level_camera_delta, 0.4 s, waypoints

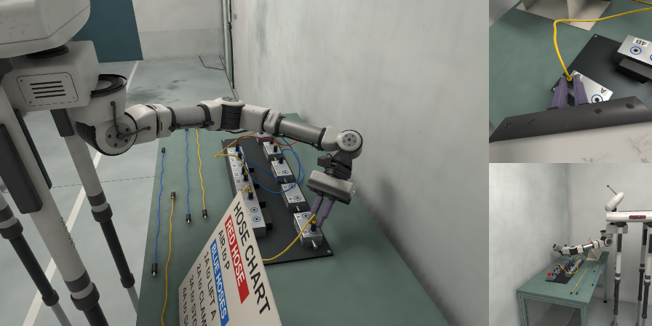R 169 576 604, -46 63 -63, -81 0 59, 13. Base. Camera 648, -1 55 84, 100 2 0

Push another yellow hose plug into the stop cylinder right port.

R500515500501500500487 B500500500
